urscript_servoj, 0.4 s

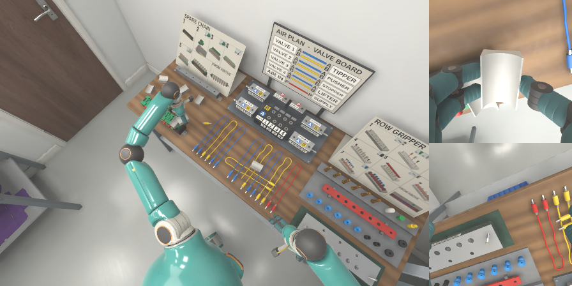R joints 126 39 -55 103 112 -108 8, 372 11 1088, 0 0 -100, 0 100 0, 126, tips 0 -75 146, 12 74 147, -12 74 147. L joints -34 90 68 76 -86 104 -113, 286 691 980, 0 -1 -100, -3 -100 1, 32, tips 0 25 145, 12 -24 146, -12 -24 146. Torso joints 407. Base. Camera 219 157 1905, 14 34 -93, 86 -51 -6
servoj([2.1989, 0.6834, -0.9675, 1.7960, 1.9565, -1.8904, 0.1437]) # right
rq_move(0) # right
set_thumb([0.000, -0.075, 0.146]) # right
set_index([0.012, 0.074, 0.147]) # right
set_middle([-0.012, 0.074, 0.147]) # right
servoj([-0.5860, 1.5664, 1.1834, 1.3212, -1.5085, 1.8141, -1.9641]) # left
rq_move(191) # left
set_thumb([0.000, 0.025, 0.145]) # left
set_index([0.012, -0.024, 0.146]) # left
set_middle([-0.012, -0.024, 0.146]) # left
set_torso([0.407])
set_base([0.000, 0.000, 0.0000])

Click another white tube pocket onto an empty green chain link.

servoj([-0.5942, 1.5810, 1.1811, 0.9978, -1.5844, 1.8082, -1.9853]) # left
rq_move(221) # left
set_thumb([0.000, 0.012, 0.141]) # left
set_index([0.012, -0.015, 0.144]) # left
set_middle([-0.012, -0.015, 0.144]) # left
